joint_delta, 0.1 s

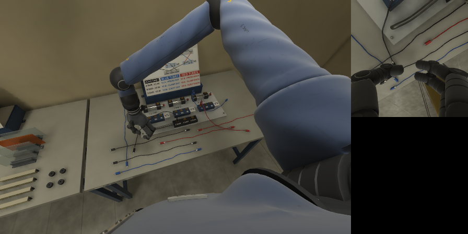R joints 96 13 -118 111 -64 5 -47, 567 38 116, -17 -2 -99, -60 -79 12, 24, tips 0 -24 158, 15 23 160, -15 22 160. Torso joints 884. Base. Head -16 53. Camera 129 -25 829, 57 -17 -80, -28 -96 0

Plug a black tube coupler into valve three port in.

R487452484472527493348501i500501500m500501500 B500500500 E500500
